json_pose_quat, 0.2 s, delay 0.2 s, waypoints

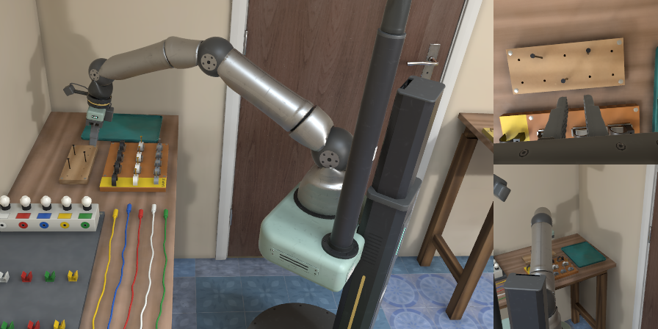R 743 152 90, 15 12 -98, 60 -80 -1, 20. Base. Camera -283 1067 866, 40 -75 -53, -85 -52 8
{"arm": {"position": [0.743, 0.152, 0.090], "rotation": [0.032, -0.945, -0.313, -0.087], "gripper": 0.020}, "base": [0.000, 0.000, 0.000]}

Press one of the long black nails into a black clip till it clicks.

{"arm": {"position": [0.755, 0.181, 0.078], "rotation": [0.032, -0.945, -0.313, -0.088]}}
